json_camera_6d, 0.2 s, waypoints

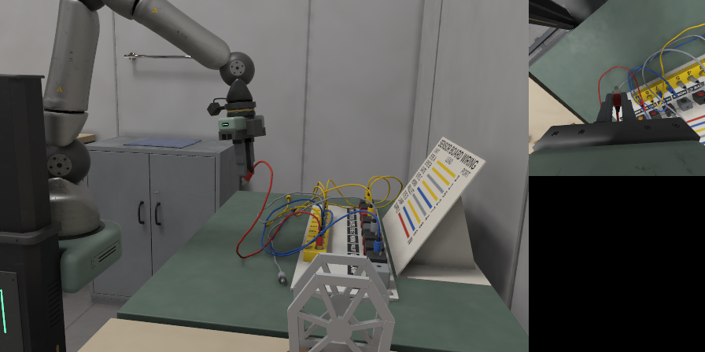R -41 -13 1041, 8 99 13, 59 -15 79, 14. Base. Camera 413, 3 -98 -21
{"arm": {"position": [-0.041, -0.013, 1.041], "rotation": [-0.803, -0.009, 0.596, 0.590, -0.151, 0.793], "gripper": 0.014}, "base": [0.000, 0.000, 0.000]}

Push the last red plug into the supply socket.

{"arm": {"position": [-0.013, -0.012, 0.997], "rotation": [-0.846, 0.108, 0.522, 0.502, -0.166, 0.849], "gripper": 0.000}, "base": [0.000, 0.000, 0.000]}
